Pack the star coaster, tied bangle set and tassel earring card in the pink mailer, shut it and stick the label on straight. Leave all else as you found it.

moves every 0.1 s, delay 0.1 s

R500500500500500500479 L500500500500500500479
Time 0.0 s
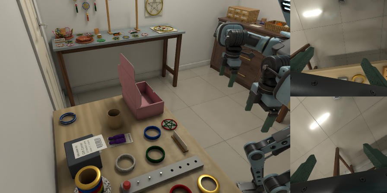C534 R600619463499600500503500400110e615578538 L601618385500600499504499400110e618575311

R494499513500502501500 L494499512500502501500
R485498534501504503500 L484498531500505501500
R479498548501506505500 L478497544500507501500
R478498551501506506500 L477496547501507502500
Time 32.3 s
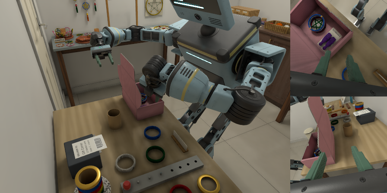C534 R445610493539537416409500458058e482596590 L508621426500588547583526451036e574588369

L509491483512488495500
L508490484512488495500
L507490484512488495500
L505489485512488495500
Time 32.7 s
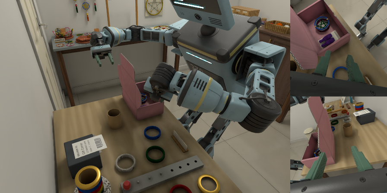C534 R445610493539537416409500458058e482596590 L511616419496579561592526472036e584592364

L503489486512488495500
L499489488512488495500
L495489490512488495500
L492488492512488495500
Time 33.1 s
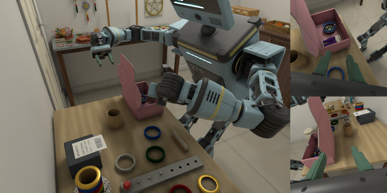C534 R445610493539537416409500458058e482596590 L512611413489567574597522495036e591594361

L489488494512488495500e506500498
L485488495512488496500
L482488496512488496500
L480488498512488495500
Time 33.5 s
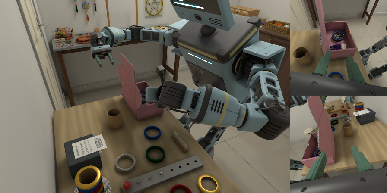C534 R445610493539537416409500458058e482596590 L506606410478553582598515516036e593595360

L478487498512487495500
L478487499512487495500
L480488498511489496500
L488493499506493498500
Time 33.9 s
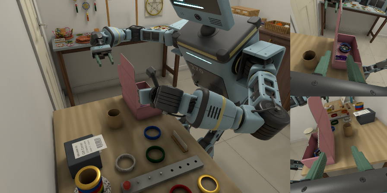C534 R445610493539537416409500458058e482596590 L497600410466540585593502536036e590597361

L496498499502497499500
L500500500
hold
L499501503
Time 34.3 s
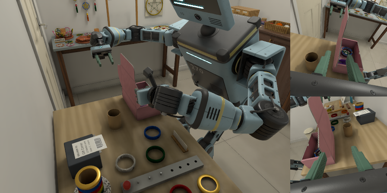C534 R445610493539537416409500458058e482596590 L495599409463538585592499540036e590597362

L495506516
L490512530
L488515536500499500500
L489515536e488504506
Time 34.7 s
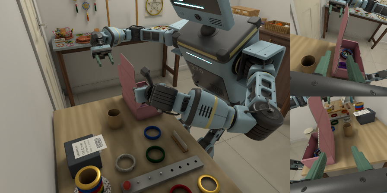C534 R445610493539537416409500458058e482596590 L492603418463538585592499540036e587599363

L489514536500499501500e487503507
L489513534e486504508
R500500500500501500500 L492510524
R501501498 L496505512500500500464
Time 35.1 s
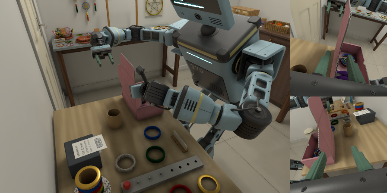C534 R445610493539537416409500458058e482595590 L487609433462537585591500541036e582601366

R507506488 L498502503
R513511479
R516512478 L500500500
R518509483
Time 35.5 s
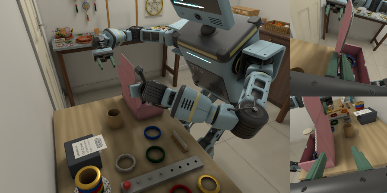C534 R449613487538537415409500459058e482597589 L486610435462538584591500541003e580601367

R522505493
R526502501
R528500500
R528500494
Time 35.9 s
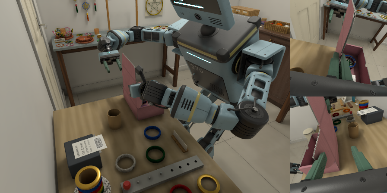C534 R459615485538538415409500459058e484597592 L487610435463538585591500540003e580601367

R526500487
R523500482
R519500477
R515500475
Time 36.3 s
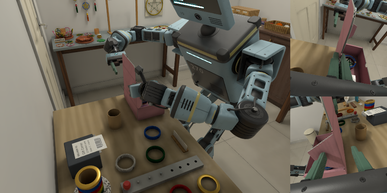C534 R469615479538538415409500459058e485597594 L486610435463538585592500540003e580602367

R513500474
R510500475500500500460e490498485
R504500484500500500460e493498489
R497499493500501500460
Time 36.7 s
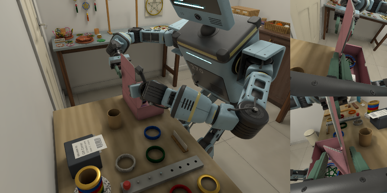C534 R474615468539537416409500458043e481598587 L486610435461538584591500542003e580602367

R493500497500501500464
R494500498
hold
hold
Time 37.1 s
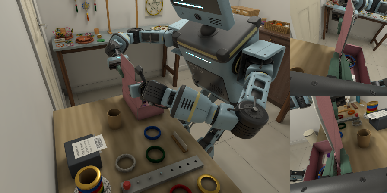C534 R472615467538538416409500458009e480598585 L486610435462538584591500541003e580602367

R499500500
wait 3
L504499491500500500540
L509498480500500500540
L515499466500500500540
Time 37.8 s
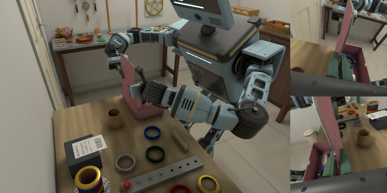C534 R472615467538537416409500458009e480598585 L487610434462538584591500541012e581601367

L519500456500500500532
L518502452
L512504454e516498493
L490507465
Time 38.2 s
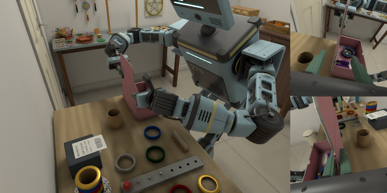C534 R472615467538537415409500459009e480598585 L494609416461538584591500542058e591603362

L471508478
R499500500 L471509496
L482508509
L491506520
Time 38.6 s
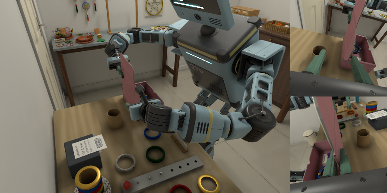C534 R472615467538537415409500459009e480598585 L487613406462537585591500541058e584603365

L496505526
L507503524
L516503525
L518503526e517500492
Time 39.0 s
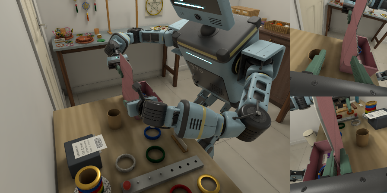C534 R472615468538538415409500459009e480598586 L486614414462537585591500541058e583604366

L515500525
L509500528
L503500529
L496500528
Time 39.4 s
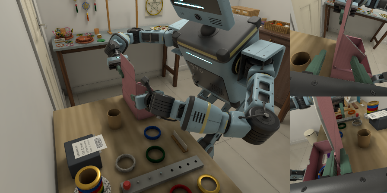C534 R472615467539538416409500458009e480598585 L492615425462538584591500542058e588604364

L492500528
L489499527
L488499525500500500460
L490500514500500500460
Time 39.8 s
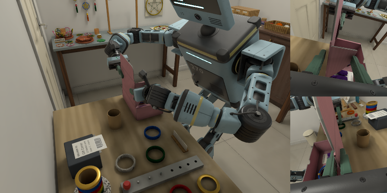C534 R472615467538538415409500459009e480598585 L489615437462538584591500541058e582605366

L493500502500500500460
L494500497500500500490
L495500498500500500490
L497500500500499501478
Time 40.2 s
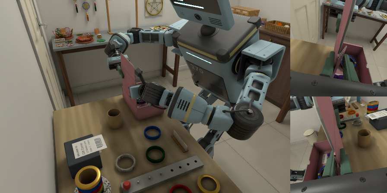C534 R472615467539538416409500458009e480598585 L485615440462538585591499541022e578605369

hold
L500500500500500500500
hold
hold
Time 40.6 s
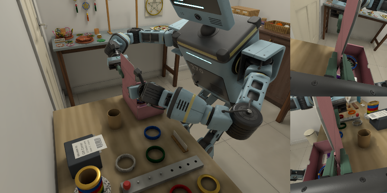C534 R472615467539538416409500458009e480598585 L485615440462538585591500541008e578605369

hold
R502500500498502504500 L503500502498499503500
R505501502496502508500 L506501503497499508500e509498494
R509501504495502512500 L509502505495499512500
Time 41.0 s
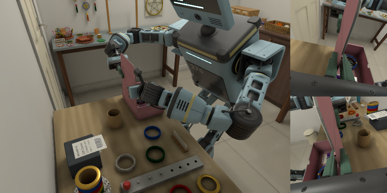C534 R473615467538537416409497458009e480598585 L485615440461538584591502541008e578605369

R511502505493501515500 L512502506493499515500
R512503505492501516500 L513503506493499516500
R512504505493501516500 L512504505493499516500
R512506505492501516500 L512505505493500516500
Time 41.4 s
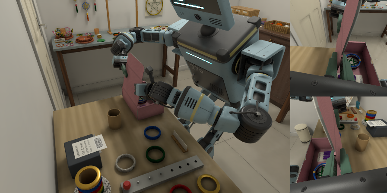C534 R477616469530537412412474459009e484598591 L490616443453536581588525540008e584605365

R512507505492501516500 L512506505493499517500
R511507505492501516500 L511507505493499517500
R510508505492501516500 L510507505493499516500
R509509504493501515500 L509508504494499516500
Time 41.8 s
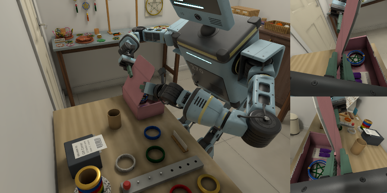C534 R483618471521533408422449464009e488599597 L495619445445533577579551535008e591608363

R509509504493501514500 L509508503494500515514
R507508503494501512500 L509506501495500513500e511502497
R506508502495500510500 L510504497496499510500e514501496
R505507502497500508500 L518500486497499508500e527504494
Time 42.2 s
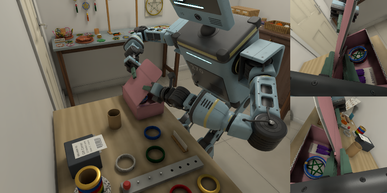C534 R486621473514527405436429471009e492599602 L499622446438527574565571528023e596610362

R504506502498500506500 L527496473498500507500e542506492
R503505501499500503500 L532492467498500505500e549505493
R502504500499500501500 L531490468498500502500e546498495
L518486480492501498500e521483495
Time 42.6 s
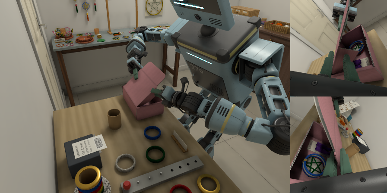C534 R488623474511524403444421475009e493600603 L510620436435524572557578526022e613612359

L504482491486502495500e497471494
R499502500500500499500 L497480495484501493500
L497480495483500493500
L498480495483501493500
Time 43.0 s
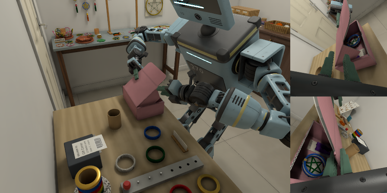C534 R488624474510523403444421475009e493600603 L515613430438539568562578511022e616601356

R499501500 L498480496483501493478
L497481502483501494500
L496483510483501494500
L494488523484501493500
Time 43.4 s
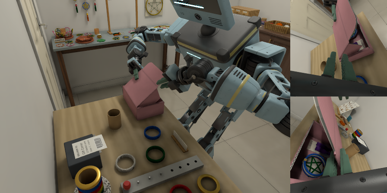C534 R488624474511523403444421475009e493600603 L514604429443561555569572491007e606589357

L492491535484501494500
L490493543485501494500e448463526
L490495546485501494500e448460534
L490495548485501494500e449461542
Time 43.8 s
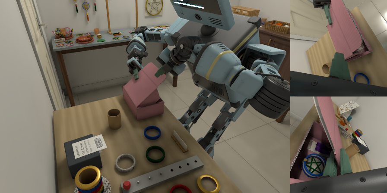C534 R488624474511523403444421475009e493600603 L510600443451578539575560473000e586574365

L490494548485501495500
L491495547485501495500
L492499543486501495500
L494512530490501496500
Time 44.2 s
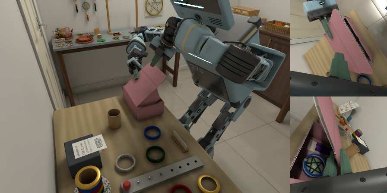C534 R488624474511523403444421475009e493600603 L506597463459589519580546460000e565558386

L497522515
L499517504499500500500
hold
hold
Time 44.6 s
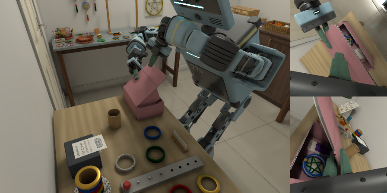C534 R488624474510523403444421475009e493600603 L504603472462592511581538455000e557557396

hold
L507509498500502500500e503501495
L515519497500503500500e505504490
L515522499501502500500
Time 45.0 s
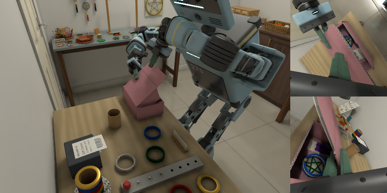C534 R488624474510523403444421475009e493600603 L506605472462592511580538454000e558557395

L511521502
R498500500500500499500 L508522502
L505524502
R498498500 L503525501
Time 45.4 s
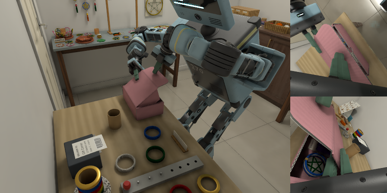C534 R489625474511524403445420474009e493601603 L510614472462591513579540454000e558560393

L502524500
L500522499
L498520498
L495517497e497507501
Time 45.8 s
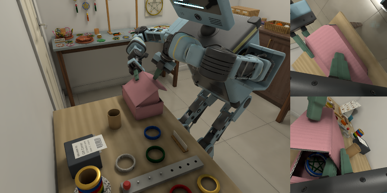C534 R489625474511524404446420474010e493601603 L510623472461591513579540453000e556565393

L491515496e498505500
L489513495
L490511495
R503501500498499502500 L494511497
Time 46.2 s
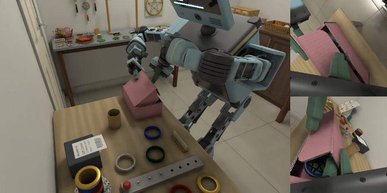C534 R488625474510524403445421475009e493600603 L507628471462592513579539453000e555567392

R505504501496499506500 L497512499
R506506501496499508500 L500512500
R506507501496499509500 L502511501
R507508501495499510500 L502509501
